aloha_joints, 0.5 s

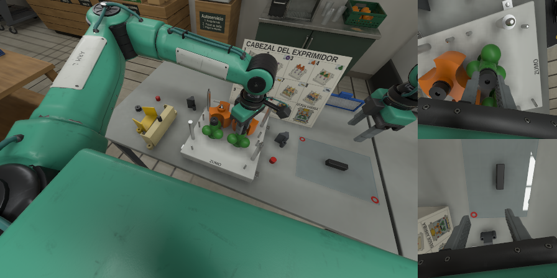R joints 113 62 -112 109 -80 85 -50, 541 -347 999, -1 0 -100, -100 -9 1, 59. L joints 99 21 -97 115 95 -83 -28, 455 7 970, 1 0 -100, -86 51 0, 27. Torso joints 605. Base. Camera 122 21 1382, 51 17 -84, 32 -95 0
[1.726, 0.370, -1.691, 2.001, 1.667, -1.454, -0.485, 0.25, 1.967, 1.077, -1.949, 1.905, -1.403, 1.488, -0.870, 0.54, 0.605, 0.000, 0.000, 0.000]

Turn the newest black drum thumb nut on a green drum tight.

[1.697, 0.370, -1.659, 1.999, 1.654, -1.488, -1.563, 0.01, 1.967, 1.078, -1.949, 1.906, -1.404, 1.488, -0.870, 0.54, 0.605, 0.000, 0.000, 0.000]
